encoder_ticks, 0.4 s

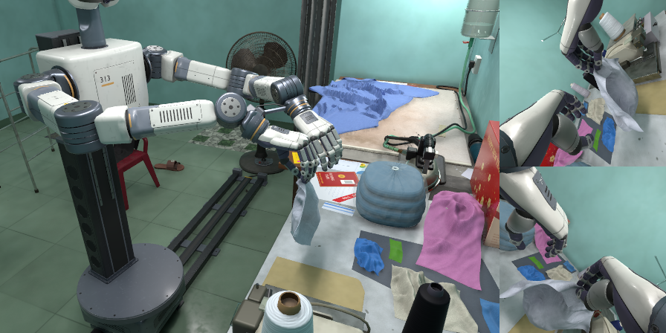R joints 91 19 -86 61 -124 42 -151, 812 -69 1052, 41 0 -91, 84 39 37, 0, tips 16 43 122, 20 57 125, 4 54 124, -12 51 122, -28 52 109. L joints 80 18 -66 59 57 -47 -1, 801 61 1023, 39 1 -92, -73 60 -31, 40, tips 14 -19 124, 21 -75 126, 4 -74 125, -13 -75 121, -28 -77 109. Torso joints 661. Base. Camera 1114 -772 1484, -47 74 -47, 84 54 0
3087,2267,1068,2737,634,2529,324,0,16,43,122,20,57,125,4,54,124,-12,51,122,-28,52,109,2954,2248,1301,2722,2692,1509,2038,40,14,-19,124,21,-75,126,4,-74,125,-13,-75,121,-28,-77,109,661,0,0,2048

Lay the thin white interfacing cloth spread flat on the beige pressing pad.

3087,2267,1068,2737,634,2529,325,0,17,56,116,20,46,121,4,49,122,-12,50,122,-28,52,109,2954,2249,1301,2722,2692,1509,2038,39,15,-20,125,21,-74,126,4,-74,125,-13,-75,121,-28,-77,109,661,-6,26,2057
